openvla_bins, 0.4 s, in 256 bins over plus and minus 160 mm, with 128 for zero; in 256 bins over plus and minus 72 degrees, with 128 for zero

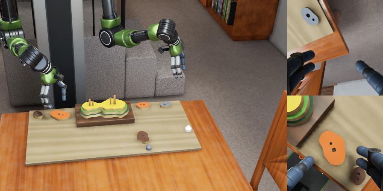R -381 25 1814, 16 94 31, -58 35 -74, 73, tips 0 -46 145, 12 45 147, -12 44 147. L 174 -115 1932, 24 89 38, 34 -45 83, 71, tips 0 45 145, 12 -43 147, -12 -43 147. Camera 1096, 4 -84 -54

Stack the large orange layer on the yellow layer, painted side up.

133 150 136 146 121 140 149 128 128 128 128 128 128 128 128 128 128 128 128 128 128 128 143 128 128 128 128 128 128 128 128 128
